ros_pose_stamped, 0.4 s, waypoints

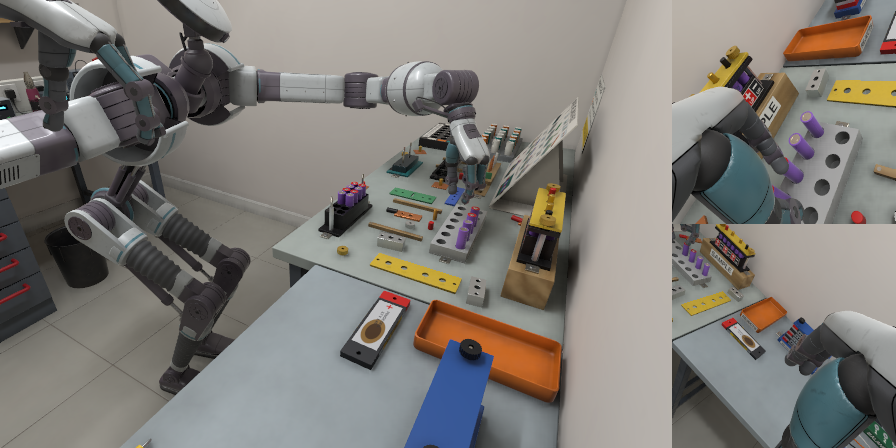R 340 -542 1161, 1 0 -100, 100 1 1, 119, tips 21 -14 152, 30 130 154, 6 130 155. L 866 -70 914, -1 0 -100, -53 85 1, 17, tips 22 -32 153, 23 -84 155, 9 -54 93. Base. Camera 733 -971 1296, -16 86 -49, 98 20 2
right_pose: {position: {x: 0.3405, y: -0.5423, z: 1.1611}, orientation: {x: 0.704, y: 0.710, z: 0.002, w: 0.002}}
right_gripper: {position: 0.1190}
right_thumb: {thumb_x: 0.0213, thumb_y: -0.0136, thumb_z: 0.1519}
right_index: {index_x: 0.0299, index_y: 0.1296, index_z: 0.1536}
right_middle: {middle_x: 0.0057, middle_y: 0.1303, middle_z: 0.1545}
left_pose: {position: {x: 0.8659, y: -0.0702, z: 0.9136}, orientation: {x: 0.274, y: -0.962, z: -0.002, w: 0.003}}
left_gripper: {position: 0.0166}
left_thumb: {thumb_x: 0.0216, thumb_y: -0.0322, thumb_z: 0.1530}
left_index: {index_x: 0.0227, index_y: -0.0843, index_z: 0.1551}
left_middle: {middle_x: 0.0090, middle_y: -0.0541, middle_z: 0.0929}
base: {forward: 0.0000, left: 0.0000, turn_left: 0.000}

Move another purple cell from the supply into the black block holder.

right_pose: {position: {x: 0.3405, y: -0.5421, z: 1.1608}, orientation: {x: 0.704, y: 0.710, z: 0.003, w: 0.002}}
right_thumb: {thumb_x: 0.0212, thumb_y: -0.0135, thumb_z: 0.1519}
left_pose: {position: {x: 0.9096, y: -0.0699, z: 0.9100}, orientation: {x: 0.277, y: -0.961, z: 0.000, w: -0.003}}
left_gripper: {position: 0.0167}
left_thumb: {thumb_x: 0.0217, thumb_y: -0.0319, thumb_z: 0.1531}
left_index: {index_x: 0.0226, index_y: -0.0842, index_z: 0.1550}
left_middle: {middle_x: 0.0090, middle_y: -0.0539, middle_z: 0.0924}
base: {forward: 0.0001, left: 0.0001, turn_left: 0.000}
